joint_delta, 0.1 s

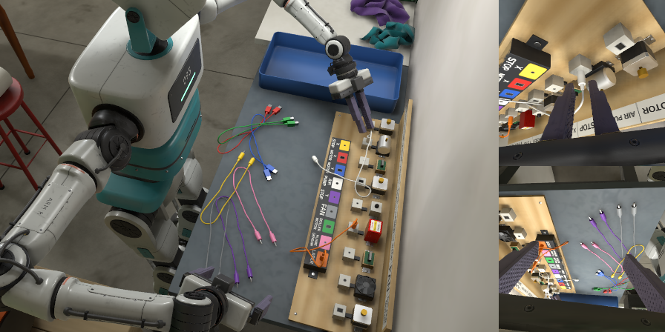R joints 28 100 -32 104 132 -73 -76, 373 -378 212, 12 56 -82, -98 21 0, 128. L joints 83 62 -105 89 107 -27 -28, 601 273 81, 52 -46 -72, 66 75 0, 21. Torso joints 400. Base. Camera 484 -726 1124, -15 58 -80, 97 26 1

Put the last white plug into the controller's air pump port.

R499498500499499500499500 L597490497522460344572507 B500500500
